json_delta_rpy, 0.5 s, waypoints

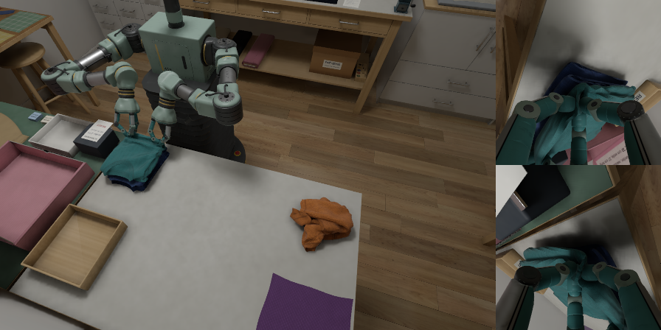R 430 -83 70, 57 9 -82, -45 87 -21, 5, tips 0 -10 144, 5 8 143, -12 1 144. L 432 64 71, 57 -12 -82, 47 86 21, 3, tips 0 9 142, 10 -5 142, -8 -4 142. Base. Camera 983 616 863, -56 -18 -81, -30 95 0

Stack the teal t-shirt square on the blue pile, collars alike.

{"right": {"position": {"x": -3.5, "y": -0.9, "z": -2.8}, "rotation": {"roll": -0.1, "pitch": 0.2, "yaw": -0.1}, "grip": 0.00, "thumb": {"thumb_x": 0.0, "thumb_y": 10.8, "thumb_z": -5.9}, "index": {"index_x": -10.9, "index_y": -12.0, "index_z": -8.9}, "middle": {"middle_x": 17.9, "middle_y": -5.0, "middle_z": -9.9}}, "left": {"position": {"x": -1.9, "y": 0.9, "z": -3.8}, "rotation": {"roll": 0.3, "pitch": 0.1, "yaw": -0.1}, "grip": 0.06, "thumb": {"thumb_x": 0.0, "thumb_y": -14.0, "thumb_z": -9.0}, "index": {"index_x": -22.0, "index_y": 13.0, "index_z": -15.0}, "middle": {"middle_x": 19.0, "middle_y": 10.0, "middle_z": -14.0}}, "base": {"forward": 0.1, "left": 0.2, "turn_left": 0.0}}
